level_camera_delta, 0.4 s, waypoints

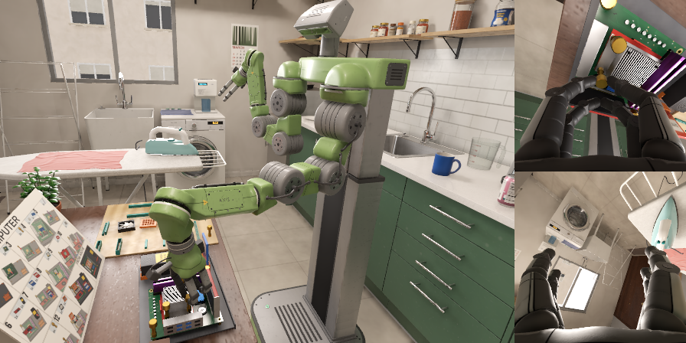R -127 150 1649, -45 62 64, -54 39 -75, 126, tips 18 -74 147, 18 74 147, -18 74 147, -18 -74 147. L -132 538 606, 12 98 15, -69 -3 72, 12, tips 19 16 147, 18 -13 147, -18 -6 144, -18 7 144. Base. Camera 1381, 1 34 94, 100 -4 0

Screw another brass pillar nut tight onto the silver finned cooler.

R500500500t500500500m500500500r500500500 L501502498500500500488t500491497i499511496m500504499r500496499 B500500500
